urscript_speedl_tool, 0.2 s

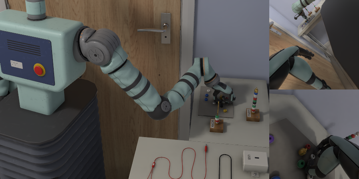R 327 1100 1458, 0 100 0, 97 0 -24, 10, tips 14 23 91, 14 55 91, 6 37 62. L -328 1021 1592, 0 100 0, -100 0 0, 81, tips 13 10 103, 18 -89 104, 3 -90 105. Base. Camera 1102, -2 57 82, 100 4 0

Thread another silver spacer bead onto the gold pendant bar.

speedl(in_tool([0.000, 0.000, 0.009, 0.00, 0.00, 0.00]), a=5) # right
rq_move(221) # right
set_thumb([0.000, 0.000, 0.000]) # right
set_index([0.000, 0.000, 0.000]) # right
set_middle([0.000, 0.000, 0.000]) # right
speedl(in_tool([0.000, 0.000, 0.000, 0.00, 0.00, 0.00]), a=5) # left
rq_move(0) # left
set_thumb([0.000, 0.000, 0.000]) # left
set_index([0.000, 0.000, 0.000]) # left
set_middle([0.000, 0.000, 0.000]) # left
set_base([0.000, 0.000, 0.00])
